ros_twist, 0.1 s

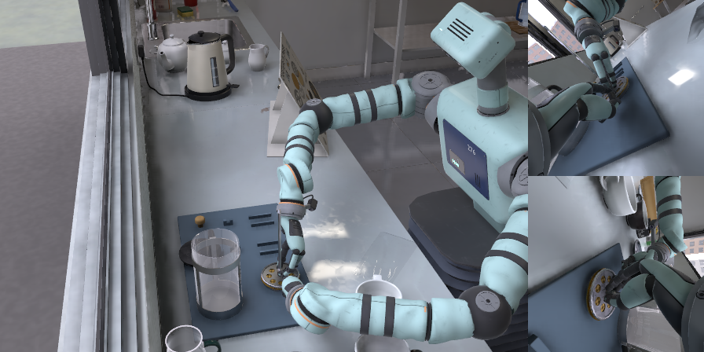R 599 71 38, 45 3 -89, -9 100 -2, 7, tips 13 29 104, 20 44 105, 5 52 105. L 602 158 10, -2 -34 -94, -14 93 -33, 0, tips 28 -66 79, 24 -91 103, 5 -34 54. Base. Camera 867 1031 889, -20 -83 -52, -97 25 -2

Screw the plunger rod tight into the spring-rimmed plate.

right_twist: {linear: {x: 0.001, y: 0.007, z: -0.002}, angular: {x: 0.01, y: 0.00, z: -1.77}}
right_gripper: {position: 0.000}
right_thumb: {thumb_x: 0.001, thumb_y: 0.034, thumb_z: -0.015}
right_index: {index_x: 0.000, index_y: -0.018, index_z: -0.005}
right_middle: {middle_x: 0.001, middle_y: -0.017, middle_z: -0.006}
left_twist: {linear: {x: 0.001, y: 0.004, z: -0.001}, angular: {x: 0.00, y: 0.00, z: 0.00}}
left_gripper: {position: 0.000}
left_thumb: {thumb_x: 0.000, thumb_y: 0.000, thumb_z: 0.000}
left_index: {index_x: 0.000, index_y: 0.000, index_z: 0.000}
left_middle: {middle_x: 0.000, middle_y: 0.000, middle_z: 0.000}
cmd_vel: {linear: {x: 0.000, y: 0.000}, angular: {z: 0.00}}
